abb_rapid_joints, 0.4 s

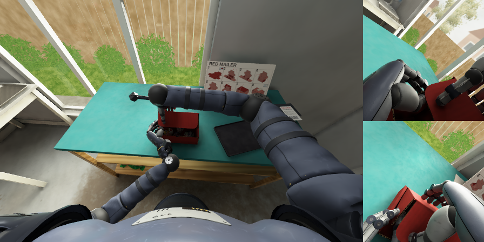R joints 76 5 -85 91 45 -93 88, 518 82 976, -11 0 -99, 99 -8 -11, 71, tips 15 3 124, 21 90 126, 4 90 125, -13 90 122, -27 92 108. L joints 2 13 -49 106 -75 -80 166, 499 118 939, 98 -15 -11, -15 -99 -4, 0, tips 15 -40 124, 21 -55 125, 4 -54 125, -13 -53 122, -27 -52 109. Torso joints 745. Base. Head 0 53. Camera 124 0 1448, 61 0 -80, 0 -100 0
T_ROB_R: MoveAbsJ [75.6,4.9,-84.9,91.3,44.9,-93.5,87.6], vmax, fine, tool0;
T_ROB_R: g_MoveTo 71.4;
T_ROB_R: Set_thumb [14.8,3.5,124.1];
T_ROB_R: Set_index [21.1,89.7,125.8];
T_ROB_R: Set_middle [3.7,90.1,125.3];
T_ROB_R: Set_ring [-12.8,90.4,121.9];
T_ROB_R: Set_little [-27.5,92.2,107.9];
T_ROB_L: MoveAbsJ [1.6,12.6,-48.9,106.2,-75.4,-79.9,166.3], vmax, fine, tool0;
T_ROB_L: g_MoveTo 0.0;
T_ROB_L: Set_thumb [15.2,-40.3,123.9];
T_ROB_L: Set_index [21.4,-54.8,125.3];
T_ROB_L: Set_middle [3.7,-54.5,125.0];
T_ROB_L: Set_ring [-12.6,-52.8,121.9];
T_ROB_L: Set_little [-27.2,-51.8,109.4];
Set_torso [744.6];
Set_base [0.0,0.0,0.0];
Set_head [0.0,52.8];

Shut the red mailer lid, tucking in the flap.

T_ROB_R: MoveAbsJ [75.1,4.9,-85.5,90.6,43.9,-92.5,87.5], vmax, fine, tool0;
T_ROB_R: g_MoveTo 70.3;
T_ROB_R: Set_thumb [14.9,4.4,123.9];
T_ROB_R: Set_index [21.0,89.9,125.8];
T_ROB_R: Set_middle [3.7,90.2,125.4];
T_ROB_R: Set_ring [-12.7,90.5,121.9];
T_ROB_R: Set_little [-27.2,91.4,108.0];
T_ROB_L: MoveAbsJ [1.6,12.5,-48.8,106.1,-75.3,-79.8,166.2], vmax, fine, tool0;
T_ROB_L: Set_thumb [15.0,-43.4,122.9];
T_ROB_L: Set_index [21.3,-52.7,124.8];
T_ROB_L: Set_middle [4.2,-53.2,124.1];
T_ROB_L: Set_ring [-12.6,-51.3,121.4];
T_ROB_L: Set_little [-27.3,-51.8,109.4];
Set_base [0.0,-0.1,0.0];
